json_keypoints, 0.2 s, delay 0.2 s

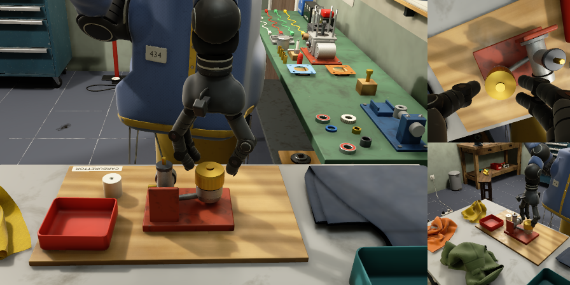R 589 206 124, 0 0 -100, -14 -99 0, 58, tips 0 -41 176, 15 40 178, -15 40 178. Camera 1281 349 563, -85 -17 -49, -22 98 3
{"arm": {"points": [589.4, 206.0, 244.3, 594.8, 244.7, 124.4, 583.6, 167.8, 124.2], "thumb": [0.0, -40.7, 176.1], "index": [15.2, 39.6, 178.1], "middle": [-15.2, 39.5, 177.8]}}

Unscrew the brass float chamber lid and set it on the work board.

{"arm": {"points": [590.1, 205.0, 244.0, 622.7, 227.2, 124.1, 558.3, 183.0, 123.8], "thumb": [0.0, -40.4, 176.1], "index": [15.2, 39.7, 178.2], "middle": [-15.2, 40.1, 177.8]}}
